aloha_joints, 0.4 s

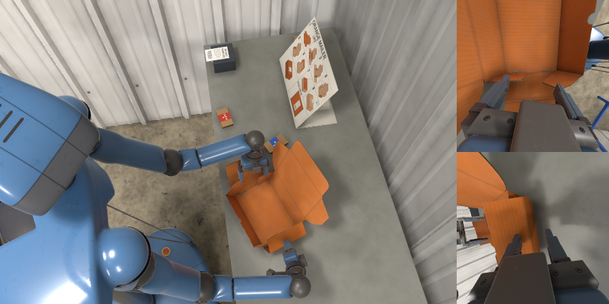R joints 27 15 76 46 -93 -18, 543 -273 865, 30 66 -69, -1 -72 -69, 51. L joints -14 31 66 11 -102 -87, 571 53 884, -13 -15 -98, -97 23 9, 93. Torso joints 725. Base. Camera 237 -561 2404, 17 44 -88, 88 -47 -6
[-0.240, 0.542, 1.155, 0.186, -1.788, -1.527, 0.99, 0.473, 0.262, 1.328, 0.808, -1.618, -0.307, 0.54, 0.725, 0.000, 0.000, 0.000]

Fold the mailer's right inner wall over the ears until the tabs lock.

[-0.240, 0.561, 1.094, 0.183, -1.776, -1.528, 1.00, 0.342, 0.272, 1.299, 0.806, -1.590, -0.216, 0.82, 0.725, 0.000, 0.000, 0.000]
